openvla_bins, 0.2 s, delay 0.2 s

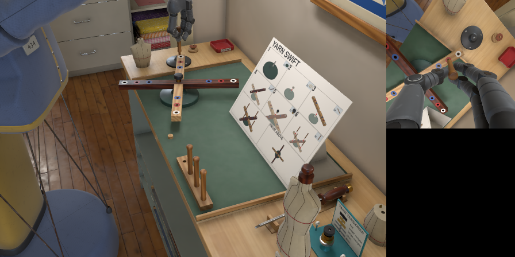R -47 -355 1595, 1 73 69, 57 -57 59, 1, tips 0 -13 176, 15 15 178, -15 5 176. Camera 862, -2 -80 -60

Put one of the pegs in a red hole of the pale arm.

128 130 129 127 128 128 0 128 128 128 128 128 128 128 128 128
